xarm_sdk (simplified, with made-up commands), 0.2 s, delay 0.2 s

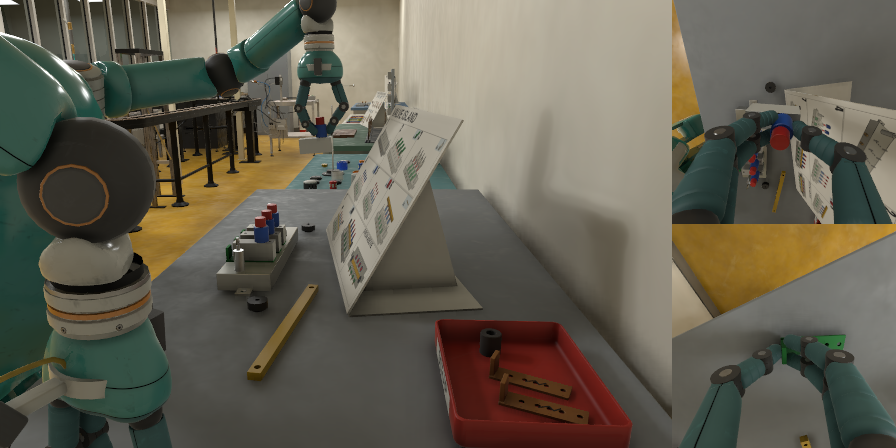R 233 -523 29, -6 5 -100, -78 62 8, 1, tips 0 -10 146, 12 8 147, -12 8 147. L 526 200 224, 1 0 -100, 95 -30 1, 13, tips 0 16 145, 12 -14 147, -12 -15 147. Base. Camera 321 -855 317, 21 94 -27, 98 -22 -2
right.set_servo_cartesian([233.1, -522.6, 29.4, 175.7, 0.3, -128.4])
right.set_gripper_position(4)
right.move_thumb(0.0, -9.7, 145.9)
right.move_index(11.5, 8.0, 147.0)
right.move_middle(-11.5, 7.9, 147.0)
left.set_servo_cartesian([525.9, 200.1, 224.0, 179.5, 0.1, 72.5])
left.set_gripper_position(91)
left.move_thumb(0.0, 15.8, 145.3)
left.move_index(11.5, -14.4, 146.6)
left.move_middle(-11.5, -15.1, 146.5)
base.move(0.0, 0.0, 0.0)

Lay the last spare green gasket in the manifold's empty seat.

right.set_servo_cartesian([231.6, -521.6, 109.1, 175.6, 0.3, -128.4])
right.move_thumb(0.0, -3.0, 142.6)
right.move_index(11.5, 2.3, 144.4)
right.move_middle(-11.5, 3.3, 144.6)
left.set_servo_cartesian([525.6, 200.4, 224.9, 179.5, 0.1, 72.5])
left.set_gripper_position(0)
left.move_thumb(0.0, 4.5, 141.1)
left.move_index(11.5, -3.8, 142.6)
left.move_middle(-11.5, -5.2, 143.1)
